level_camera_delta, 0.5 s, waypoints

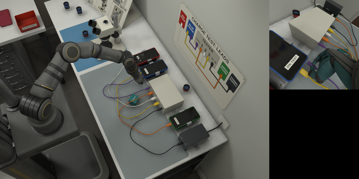R 29 1261 798, 6 86 51, 39 45 -81, 0, tips 15 31 91, 16 46 93, 6 38 53. Base. Camera 1300, 0 87 50, 100 0 0

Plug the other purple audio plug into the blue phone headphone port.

R507499503500501500500t505527476i507473474m500499500 B500500500
